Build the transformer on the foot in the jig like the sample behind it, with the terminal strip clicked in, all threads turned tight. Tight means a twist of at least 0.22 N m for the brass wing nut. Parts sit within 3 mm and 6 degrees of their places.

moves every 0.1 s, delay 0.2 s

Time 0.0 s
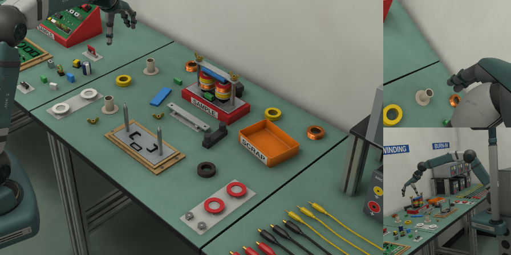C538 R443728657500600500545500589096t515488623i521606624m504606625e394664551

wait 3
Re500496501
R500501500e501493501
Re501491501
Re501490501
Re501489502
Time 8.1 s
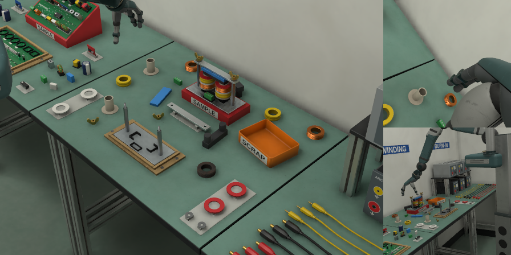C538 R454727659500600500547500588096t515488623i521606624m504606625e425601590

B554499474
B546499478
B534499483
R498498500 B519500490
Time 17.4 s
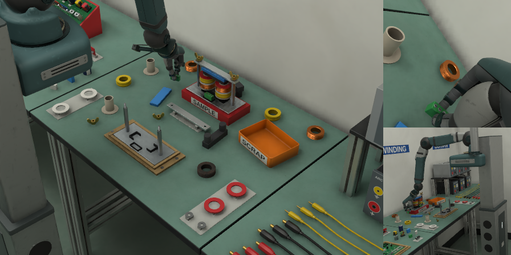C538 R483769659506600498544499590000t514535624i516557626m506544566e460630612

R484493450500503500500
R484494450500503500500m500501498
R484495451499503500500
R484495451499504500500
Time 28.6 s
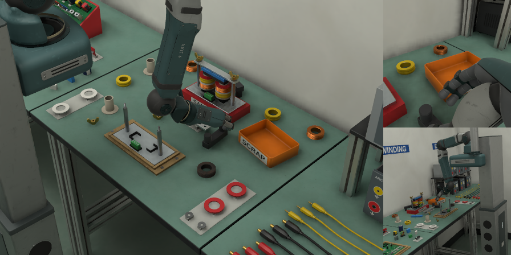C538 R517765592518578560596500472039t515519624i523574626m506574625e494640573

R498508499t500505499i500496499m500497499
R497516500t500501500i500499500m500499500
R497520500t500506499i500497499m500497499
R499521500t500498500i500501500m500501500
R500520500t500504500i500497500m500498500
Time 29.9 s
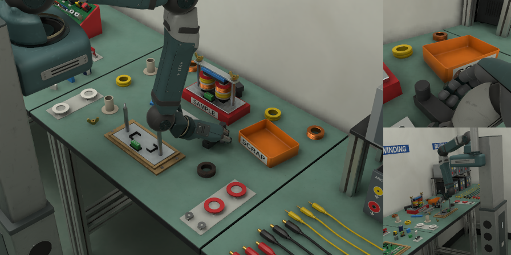C538 R516778592516579558596500474033t515523625i523571626m507571625e493652572

R503498500483486503500t501514496i500494498m500495498
R504498500482484502500t500515496i499493498m500495498
R503498500481482502500i499492498m500496499
R503498499481480501500i499490498m500497499
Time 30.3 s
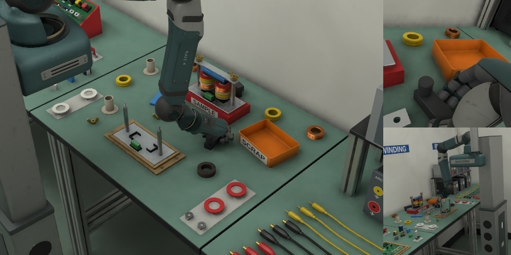C538 R517778591504592539600499493024t516528623i524570625m506565623e494644572

R502499499481479499500i499489498
R502499499482477497500
R501499500483477496500m500497500
R501500500484477495500
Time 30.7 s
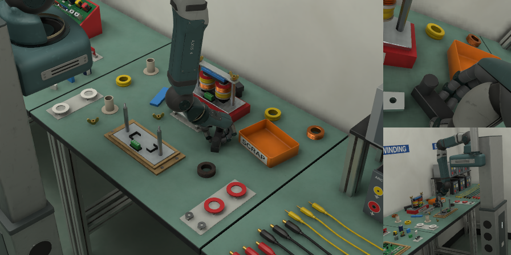C538 R518778589498599513597499524022t516529623i524569625m507564623e494638573

R500500500485478494500
R499501501486478493500t500509498i499493499m500499500
R498501502486477492500t499507499i499494499m499500500
R497501502486476490500t498505499i500495499m500501500
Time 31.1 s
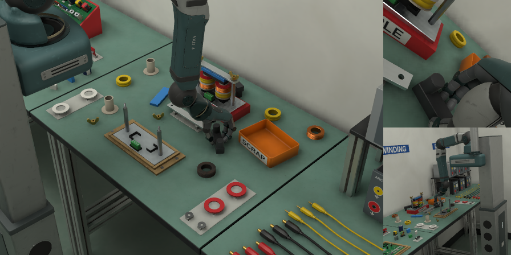C538 R518778589509599489582499558022t517529624i523569626m507563624e494637575

R496502502486477488500t496504499i500495499m500502500
R495502502488479487500t496502499i501496499m500503500
R495502501489481487500t496501500m500503501
R496502501491485489500t496502499
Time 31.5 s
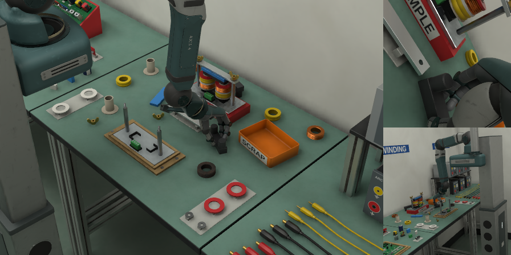C538 R518778589529593478562499579025t517528624i523570626m506565624e492639577

R497502501494489491500t497507499i500493499m500499500
R499502501498497497500t497511498i499492499m500497499
R500500501502504504500m500496499
R502499500506511510500i500493498m500498499
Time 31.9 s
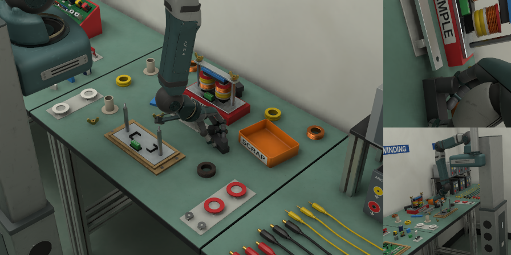C538 R518778589544587476549499587025t516527624i524569626m506565624e491643578

R503500500509517513500t498506498i500494498m500501500
R503499500512520514500t500504499i500496499
R503499499512522513500t501502500m500502501
R503499499511520511500t502501500i500498500m500502501
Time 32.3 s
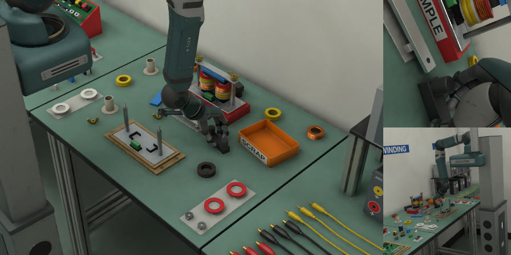C538 R518778589523595480567499574023t513528624i524568625m506565624e493639577

R503499499509516507500t502501500i500498500m500501501
R502499499505509504500i500498500
R501499500502503501500
R500500500
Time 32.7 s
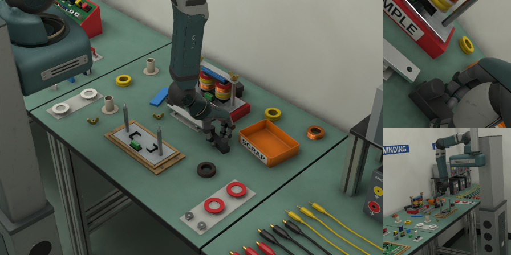C538 R518778588507599489582500557023t515528624i524566625m506567625e494637575

hold
hold
R503500496t501500500i500501500m500501500
R506500492499501500500t500498500i500502500m500502500
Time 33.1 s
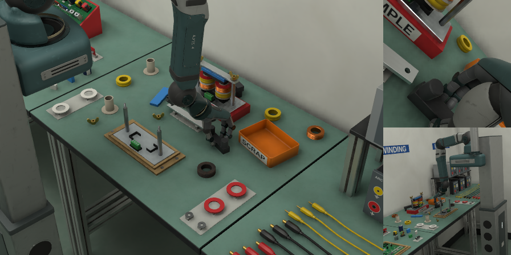C538 R518778588507599490583500557023t515528624i524566625m506566625e494637575

R507500490499502500500t500497500i500503500m500503500
R506499490t499497500i500503500
R503499493t500498500
R501500497500500499500
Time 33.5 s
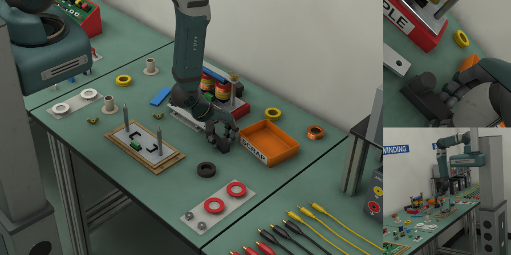C538 R521778585507599488584500555028t515525624i524568625m506569625e495637572

hold
R500500500500500500500
R500500500t500505500i500495500m500496500
hold
Rt500505500i500495500m500496500
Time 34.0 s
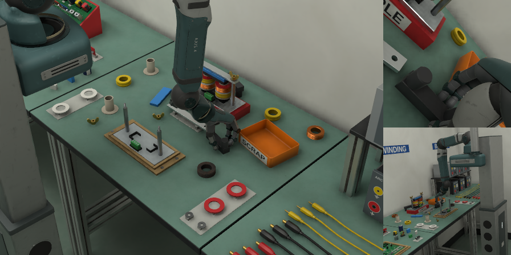C538 R521778584508599488584500555029t515525624i524569625m506569625e495637571

Rt499500500i500495500m500496500
Rt500499500i500499500m500496500
Rm500495500
Rt501509498i499496499m500498499
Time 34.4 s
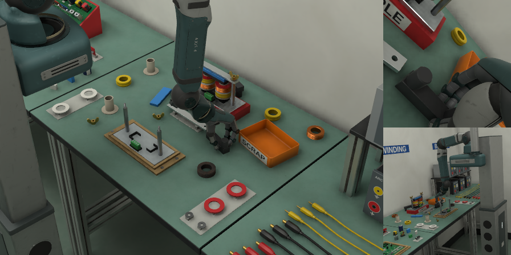C538 R521778584508599488584500555022t515527625i524564626m506564625e495637571

Rt502523493i498489497m499493496
Rt504534486i497483494m499487493
Rt504535485i497482493m499485493
R500498500i497481493m499484493
R501489500
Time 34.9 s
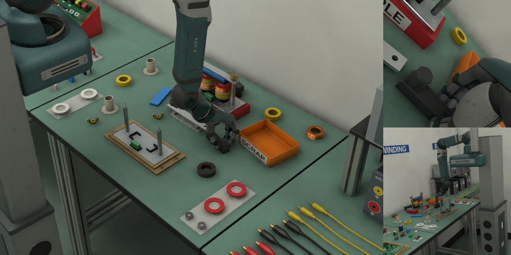C538 R521778584508599488584500555018t515530624i523563625m506563625e495637571

R500479500
R495475500m500485493
R487475500500499500500
R475474500500498500500
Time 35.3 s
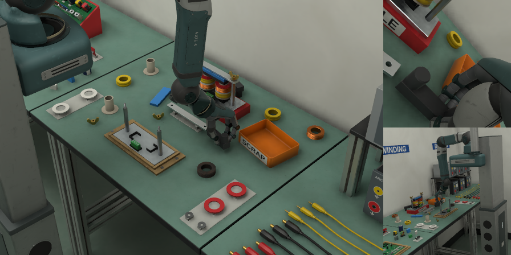C538 R520771584508599488584500555018t515530624i523563626m505563625e495630572

R464472500501498501500
R457472500501497501500
R453473500501496501500
R452476500501496501500
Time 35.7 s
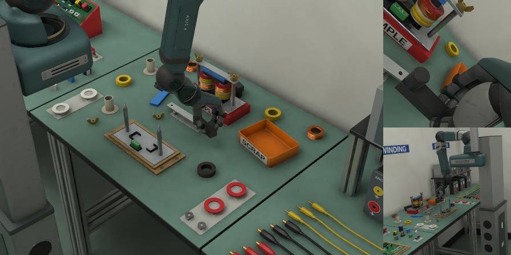C538 R507760583508599489582500558018t515530624i523563626m506563625e492620575

R454480500502496501500
R462488500501497501500
R470497500501497501500t503534485
R474511501501497501500
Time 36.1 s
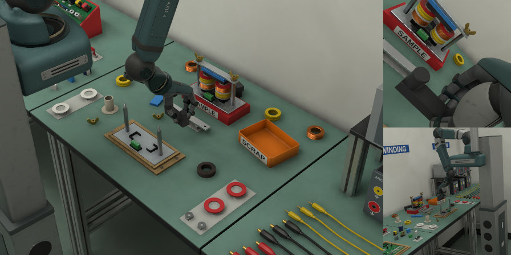C538 R488751583508599491578499562018t515530624i523563626m506563625e488615580

R474522501501497501500
R472529501500496501500
R470531500500495501500
R473528500500495500500
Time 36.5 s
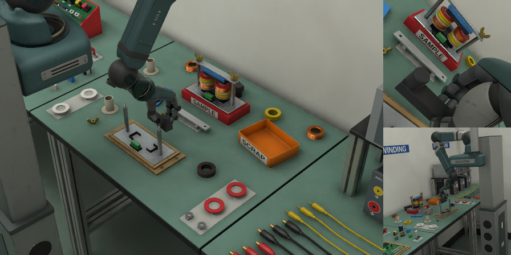C538 R477759582507599493575500566018t515530624i523563626m506563625e487628586

R478522500501496500500
R487512501
R495504501500499501500
hold
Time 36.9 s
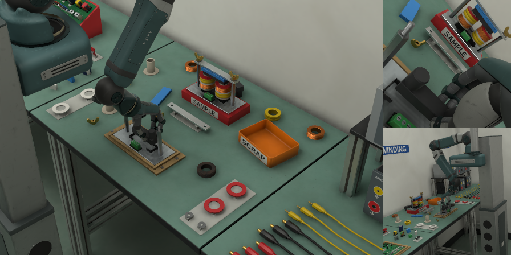C538 R468769582507600494571499570018t515530624i523563626m506563625e483642591

hold
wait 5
R499500501
R498502501500499500500t502533485
R499505501
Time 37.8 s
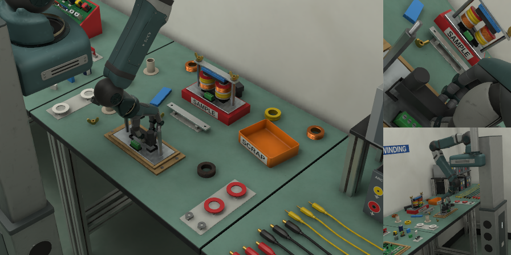C538 R467769582507600493571500571018t515530624i523563626m506563625e483641591

R499506500
R500507500
R500508500
R499505500
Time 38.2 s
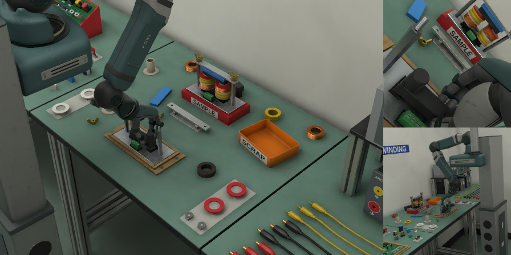C538 R467772582507600493570500571018t514530624i523563626m506563625e483644591

hold
hold
Rt501518495i499490497m500492497
Rt500499500i500499500m500499500
Rt500498500i500502500m500502500
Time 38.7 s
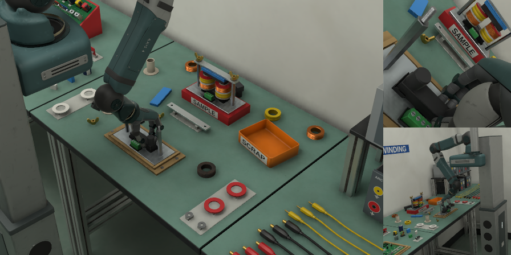C538 R467774582507600493570500571018t514531624i523563626m505563625e483646591

R499497500t500496500i500504500m500504500
R499487500t500495500i500506500m500506500
R500477501t501495500i501505499m501506500
R500477503500499499500i501502499m501502500
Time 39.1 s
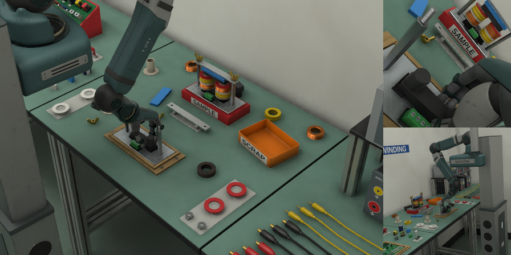C538 R467771582507600493570500571026t514526624i523567626m506567625e483643591

R500481508500497500500t501499500i501500500
R499485521500494500500
R499488536501490500500t501501500
R499491547501488501500
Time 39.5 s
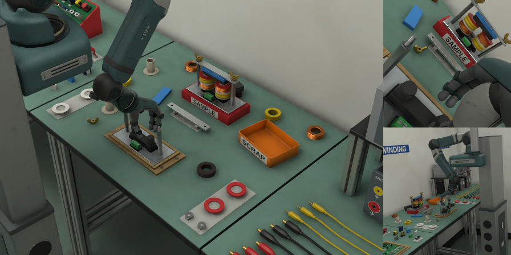C538 R467763585507600494568500573031t514523624i524570625m506570625e481634595

R499493553500488501500
R498494555501489501500
R498495556501490501500
R498496557501492502500
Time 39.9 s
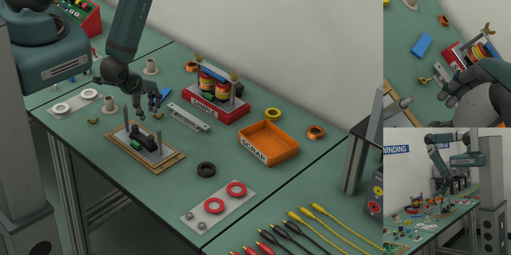C538 R466760605507600496554500584030t515524624i524569626m507569625e468623606

R497496557501493502500
R497496556501494502500
R498496555501495502500
R498497555502496502500
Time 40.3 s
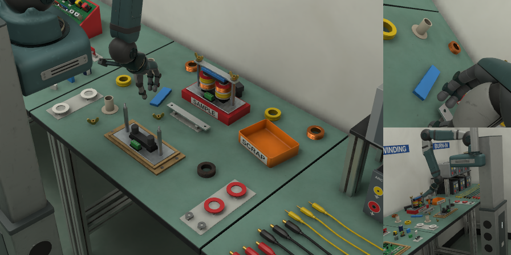C538 R465758629505600497544500590030t515524624i524569626m507569625e457617612

R498498554502496502500
R498502550501497501500
R498506546501497501500
R498508546501497501500
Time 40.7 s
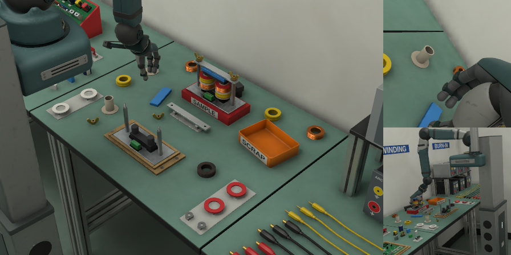C538 R464757652503600499538500592030t515524624i524569626m507569625e450618615

R499509549501498501500
R498509546501498501500
R498508541501498501500
R499507536
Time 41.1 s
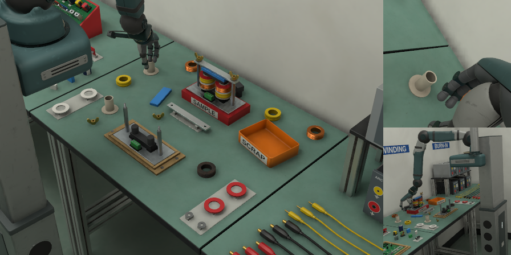C538 R463761672501600499535500594030t515524624i524569626m507569625e446626619

R499505531501498500500
R499503518
R499501506
R500500500500500500500
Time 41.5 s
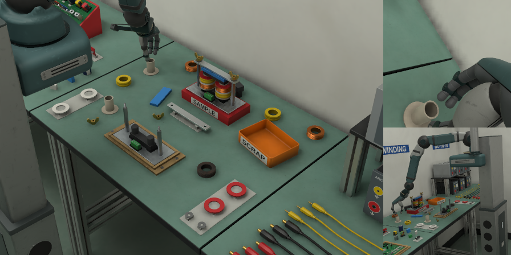C538 R462764687500600500532500595030t515524624i524569626m507569625e444634620

hold
hold
hold
hold
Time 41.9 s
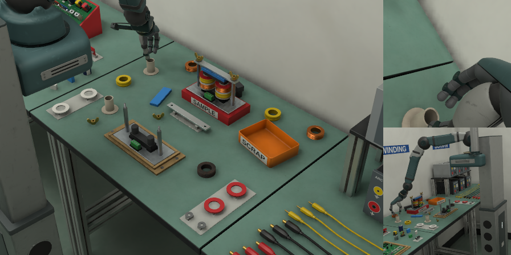C538 R462764687500600500532500595030t515524624i524569626m507569625e444634620

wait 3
R501508499t500497500i500502499m500503500
R501516499
R501520500t500498500i500502500
R500518500
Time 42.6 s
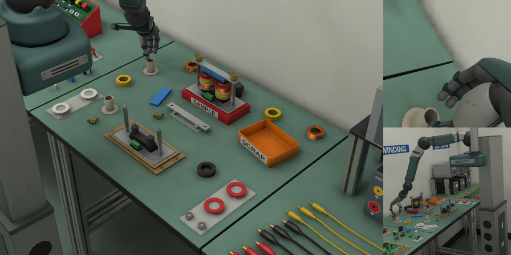C538 R462767687500600500532500595032t515523624i524570625m507571625e444637620

R500511499
R500503500
hold
hold
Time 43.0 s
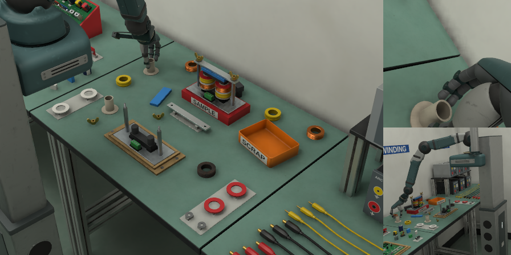C538 R462773687500600500532500595035t515522624i524572626m507572625e444642619

Rt500505500i500494500m500496500
hold
Ri500494500m500496500
Rt500504500i500494500m500496500
Rt500501500i500496500m500496500
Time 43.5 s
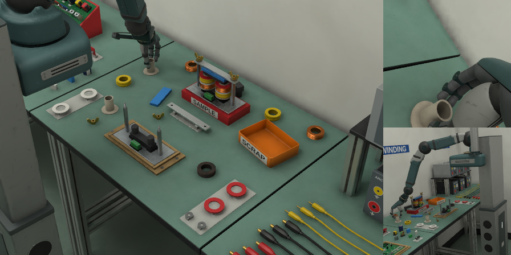C538 R462773687500600500532500595027t515526624i524567626m507569625e444642619

Rt500499500i500499499m500496500
Rm500496500
Rm500496500
Rm500495500
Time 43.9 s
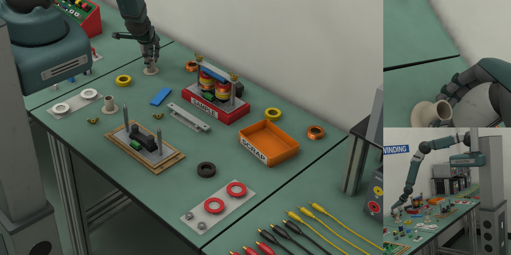C538 R462772687500600500532500595024t515525624i524565626m507565625e444642619

Rt501505499i499499500m500499499
Rt501511498i499496500m500498499
Rt501516497i499494499m500496498
R500498500t501514497
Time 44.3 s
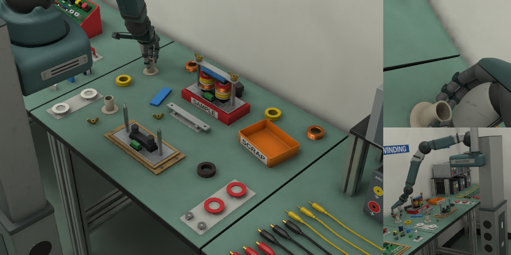C538 R462772687500600500532500595024t515525624i524564625m507563625e444642619

R500491500i499493498m499493498
R500484498m499493497
R500482489500501500500
R499483479t500512497
